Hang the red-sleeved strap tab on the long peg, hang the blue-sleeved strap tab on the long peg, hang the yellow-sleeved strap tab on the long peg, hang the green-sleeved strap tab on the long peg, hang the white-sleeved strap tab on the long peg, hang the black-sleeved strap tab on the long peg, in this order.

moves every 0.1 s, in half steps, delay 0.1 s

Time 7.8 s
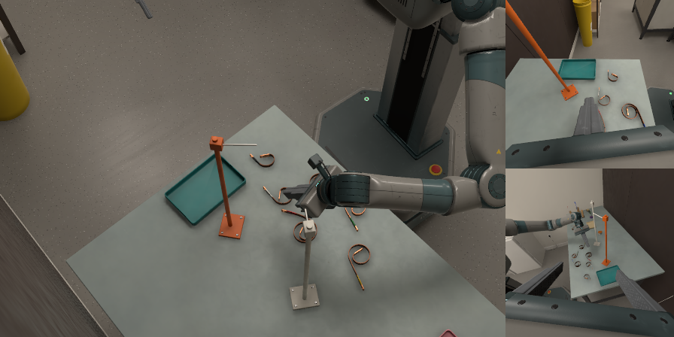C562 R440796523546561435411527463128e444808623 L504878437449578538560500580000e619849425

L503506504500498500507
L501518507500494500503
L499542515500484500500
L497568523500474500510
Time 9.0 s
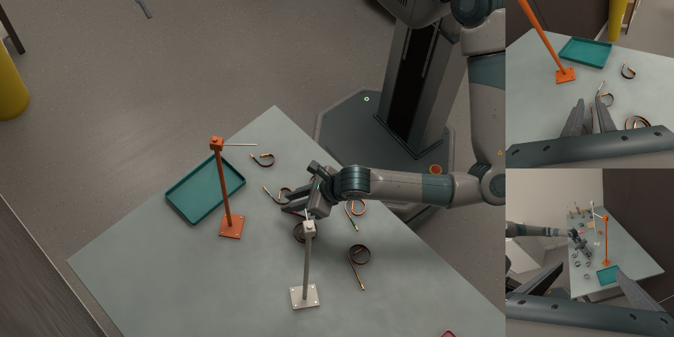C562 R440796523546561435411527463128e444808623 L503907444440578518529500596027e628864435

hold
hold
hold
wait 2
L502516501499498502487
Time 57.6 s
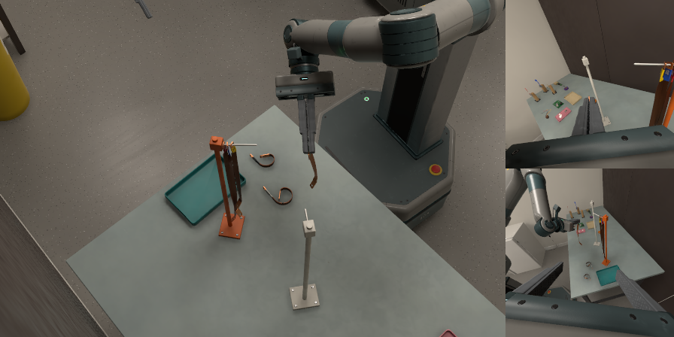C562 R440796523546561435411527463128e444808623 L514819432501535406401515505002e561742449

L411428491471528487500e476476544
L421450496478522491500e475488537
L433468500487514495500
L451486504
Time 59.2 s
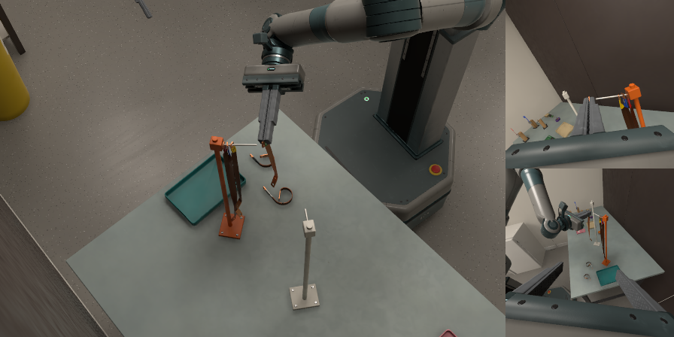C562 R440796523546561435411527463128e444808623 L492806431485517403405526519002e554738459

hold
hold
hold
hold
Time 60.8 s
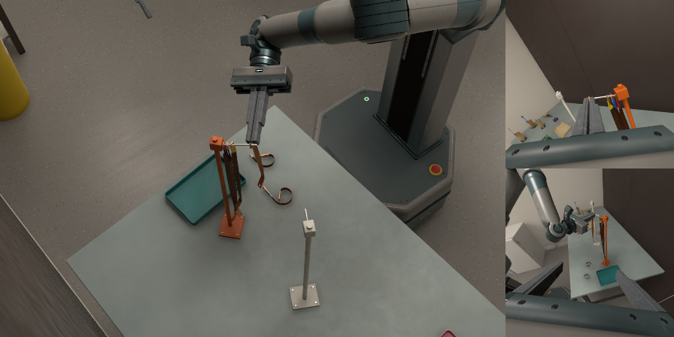C562 R440796523546561435411527463128e444808623 L484808432485517403405526519002e549742462

L477506506
L487504504
hold
hold
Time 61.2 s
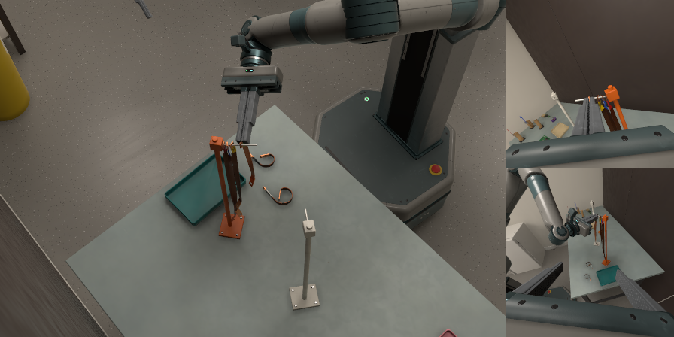C562 R440796523546561435411527463128e444808623 L479810434485517403405526519002e545744464

hold
hold
hold
hold
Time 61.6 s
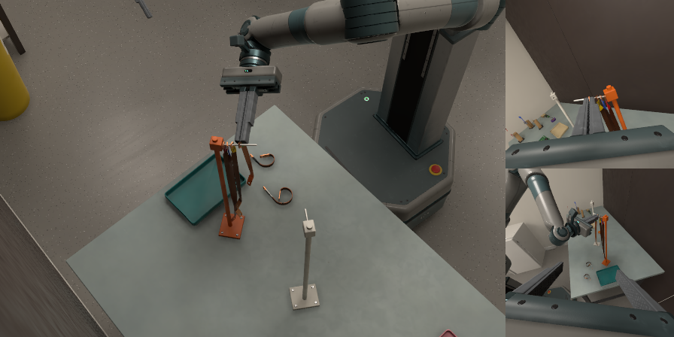C562 R440796523546561435411527463128e444808623 L479810434485517403405526519002e545744464

L505498498500500500510
L505498498500500500509
hold
hold
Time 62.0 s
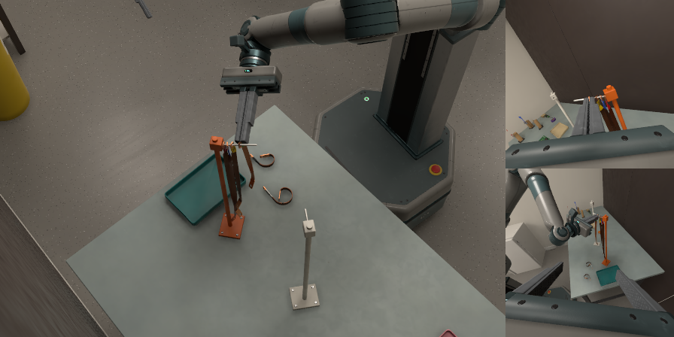C562 R440796523546561435411527463128e444808623 L479810434485517403405526519002e545744464

hold
L503500499500500500500
hold
hold
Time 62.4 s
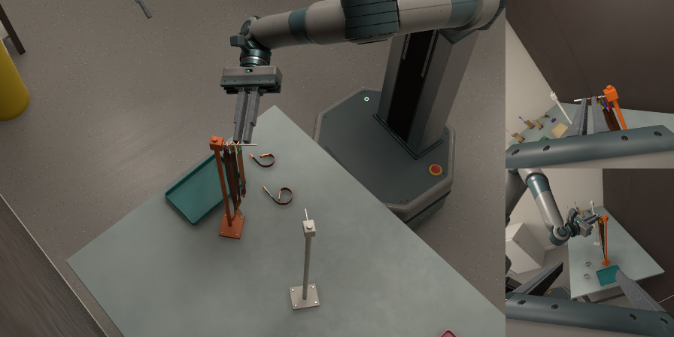C562 R440796524546561435411527463128e444808623 L479810434485517403405526519011e545744464

hold
hold
L507498513
L510502530
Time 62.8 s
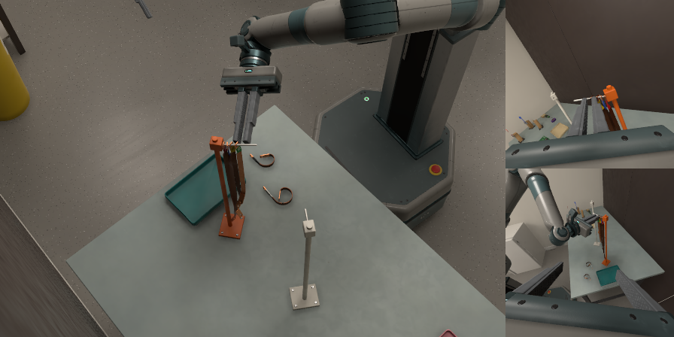C562 R440796523546561435411527463128e444808623 L479810434485517403405526519011e545745464

L515510550502504492500e484498523
L518522563504508484503e484496528
L519534564507514472500
L519544559512518463500
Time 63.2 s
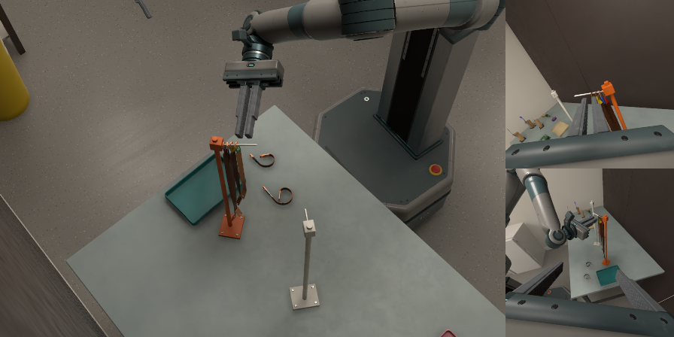C562 R440796523546561435411527463128e444808623 L480811440484518403407529521014e544744467

L520552548515520458500
L519558539514520455500
L518562531514522455500
L517566529515522454503
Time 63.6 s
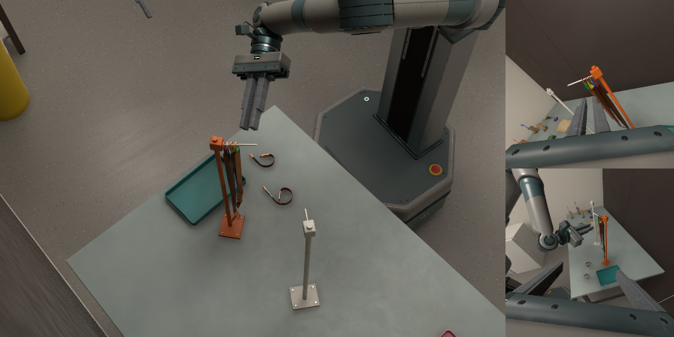C562 R440796524546561435411527463128e444808623 L483819448479528406417546532014e543743468

L516566526515522454500
L515568523515522454500
L515570519515522456500e498516486
L514570516515522456500
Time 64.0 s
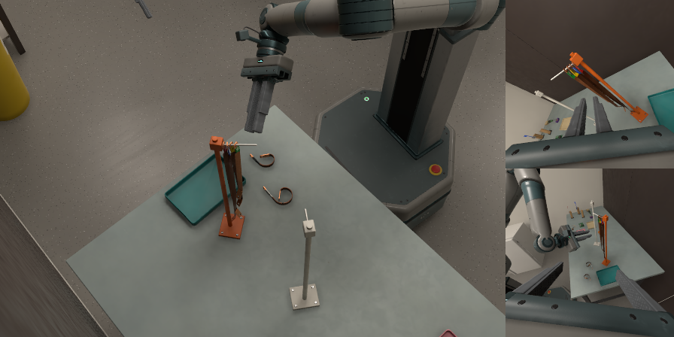C562 R440796523546561435411527463128e444808623 L484830453477541412436562545017e543745466

L513570513515522456500
L514570512515522454503
L515572510515522454500e500548460
L513572509514522455500e498558454
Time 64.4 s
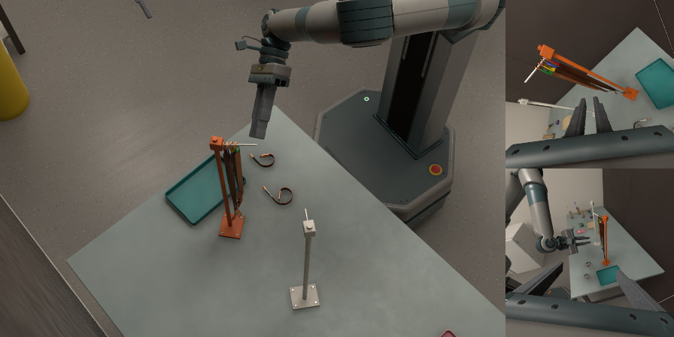C562 R440796523546561435411527463128e444808623 L486841455478553418458571557020e543748464

L512572508515522456500
L512572506515522456500
L512572506514522455500
L512572506514524455503e494550477
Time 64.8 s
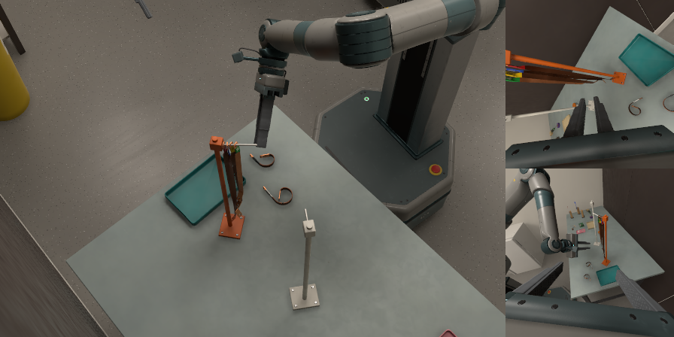C562 R440796523546561435411527463128e444808623 L488853456483564425483573566020e543755458

L511572505514524455500e491556478
L510572503516522454500
L511572501515522456500
L511572501514522455500e487562487
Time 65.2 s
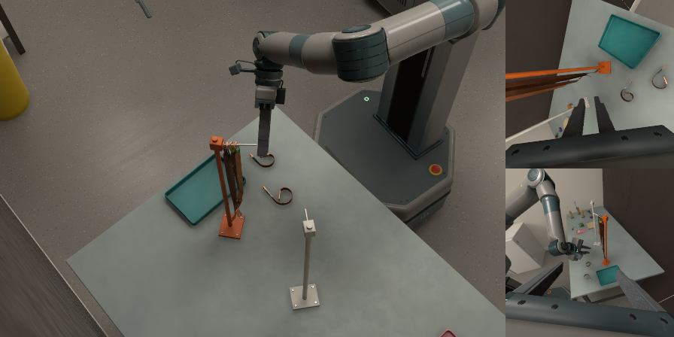C562 R440796524546561435411527463128e444808623 L489864458491573432510568572023e542763455

L510572503514522455500e485566490
L510572503514522455503
L508572502514522455500
L509572500514524455500
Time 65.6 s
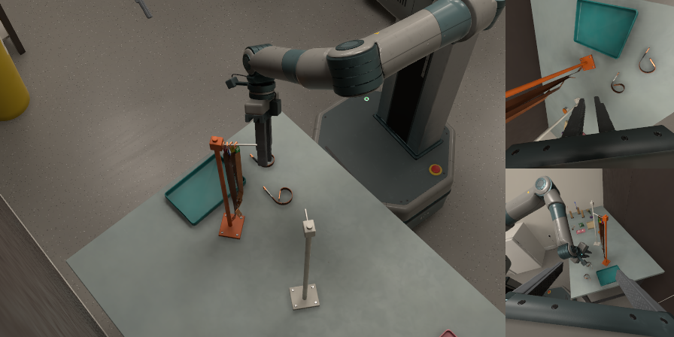C562 R440796523546561435411527463128e444808623 L490876458503579438534557575023e539772453

L509572500514524455500e482584500
L509572500515522456500e480590503
L508572502515522456500e480592508
L507572499514522455500
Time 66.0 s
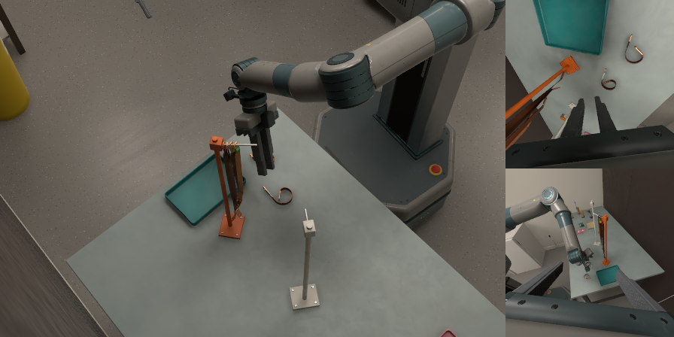C562 R440796524546561435411527463128e444808623 L491888458515581444556540573026e536784453

L506572501514522455500
L506570501514522455500
L504566500514522460500
L504558500512520463500
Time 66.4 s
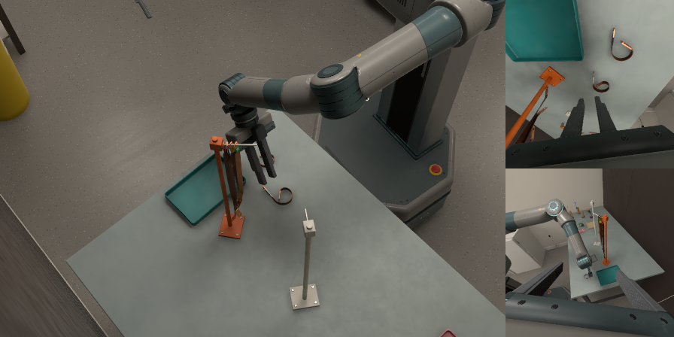C562 R440796523546561435411527463128e444808623 L491899458529580447571518568026e532796457

L504548500508514475500
L504534500504508484500
L504522502502504492500
L503510499
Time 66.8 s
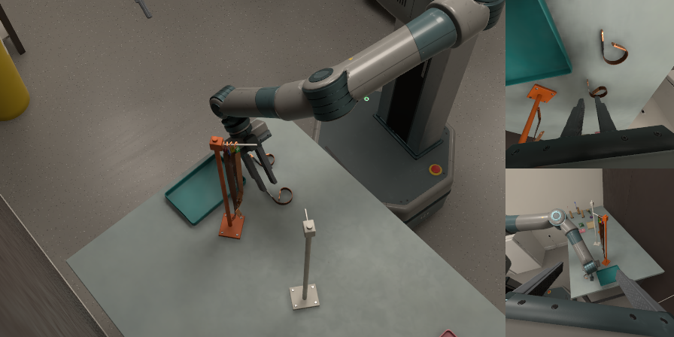C562 R440796523546561435411527463128e444808623 L492908458538577449579502562026e529806462

hold
hold
hold
L502516501502502501488
L501532503501504503500e503536504
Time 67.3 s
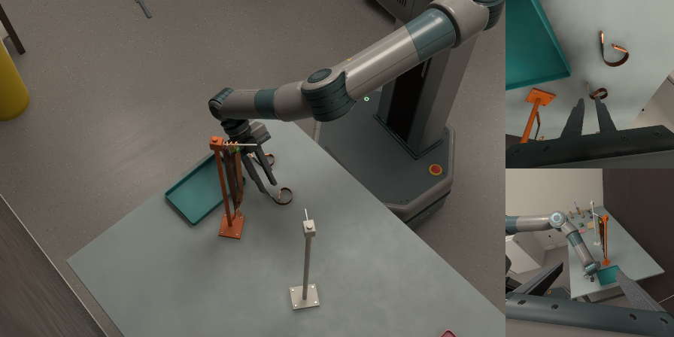C562 R440796523546561435411527463128e444808623 L492909458539577449579500561026e529807463

L501544503e504554504
L501542503e507556504
L503532499e504542506
L503522499502500501500
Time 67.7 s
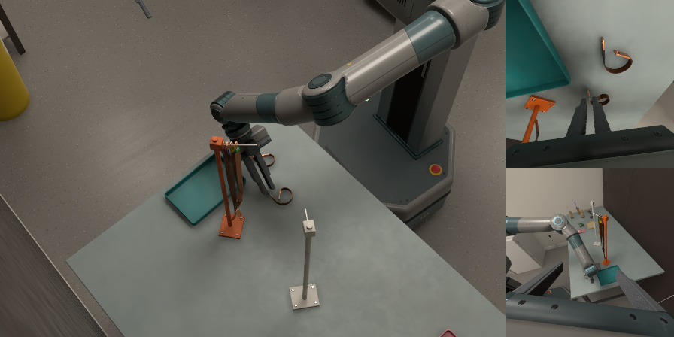C562 R440796523546561435411527463128e444808623 L491915458538577449580500560014e529813463

hold
hold
hold
L502500501500500500486
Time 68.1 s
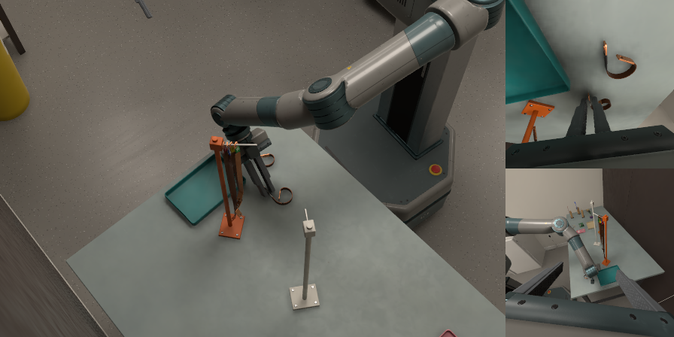C562 R440796523546561435411527463128e444808623 L491918458538577449580500560014e530816464

hold
hold
hold
L504498500
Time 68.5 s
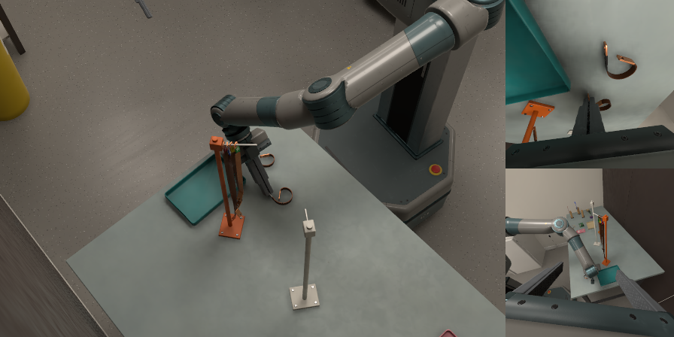C562 R440796523546561435411527463128e444808623 L491918458538577449580500560002e530816464

hold
hold
hold
L504476497
L506452496499498502500
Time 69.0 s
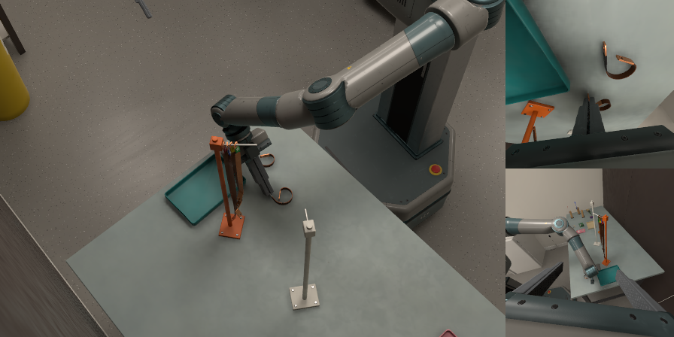C562 R440796523546561435411527463128e444808623 L491918458538577449580500560002e530816464

L510430494496490512500
L514420494492478521500
L514416494491470527500
L513414496489464530500
